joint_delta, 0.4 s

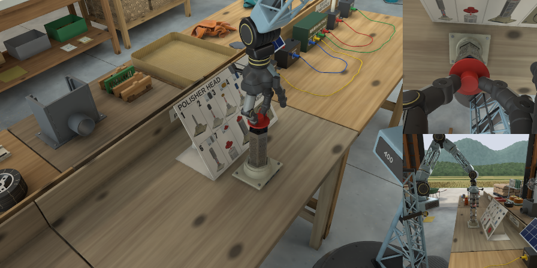R joints 0 26 -50 126 30 41 69, 423 -343 253, -1 0 -100, -78 -63 1, 22, tips 0 -25 175, 30 98 175, 0 21 177, -30 95 176. Torso joints 576. Base. Camera 698 495 927, -8 -76 -64, -98 18 -9

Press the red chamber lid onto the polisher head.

R510504508503510494489485t500522491i500500500m500466483r500500500 B500500500
